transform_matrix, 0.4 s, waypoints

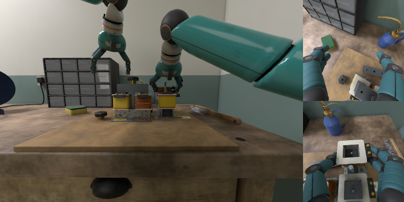R 626 153 115, 72 28 -64, 37 -93 1, 64, tips 0 -42 145, 12 45 147, -12 32 146. L 531 361 197, 48 53 -70, 73 -69 -2, 117, tips 0 68 146, 12 -66 147, -12 -66 147. Base. Camera 185 36 117, 92 38 -12, 38 -92 0
right matrix: 0.591 0.374 0.715 0.626 0.247 -0.927 0.281 0.153 0.768 0.011 -0.640 0.115; gripper: 0.064; thumb: 0.000 -0.042 0.145; index: 0.012 0.045 0.147; middle: -0.012 0.032 0.146
left matrix: 0.493 0.727 0.479 0.531 0.501 -0.687 0.527 0.361 0.711 -0.020 -0.702 0.197; gripper: 0.117; thumb: 0.000 0.068 0.146; index: 0.012 -0.066 0.147; middle: -0.012 -0.066 0.147
base: 0.000 0.000 0.000

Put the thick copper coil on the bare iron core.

right matrix: 0.589 0.374 0.717 0.625 0.246 -0.927 0.282 0.152 0.770 0.010 -0.638 0.091; gripper: 0.049; thumb: 0.000 -0.005 0.134; index: 0.012 0.015 0.142; middle: -0.012 0.002 0.138
left matrix: 0.493 0.727 0.479 0.531 0.501 -0.687 0.527 0.361 0.712 -0.020 -0.702 0.197; gripper: 0.118; index: 0.012 -0.067 0.147; middle: -0.012 -0.067 0.146
